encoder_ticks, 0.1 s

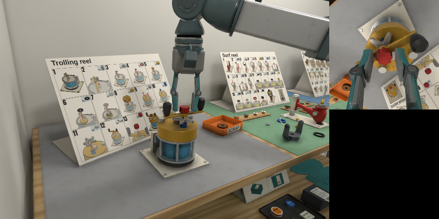R joints 47 103 140 140 0 -103 73, 537 -531 173, 0 0 -100, 86 -50 0, 34. Torso joints 566. Base. Camera 846 -104 336, -48 -82 -32, -87 50 3
2588,3220,140,140,2049,874,2877,34,566,0,0,2048

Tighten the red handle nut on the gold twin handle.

2588,3220,140,140,2048,874,2524,34,566,0,0,2048
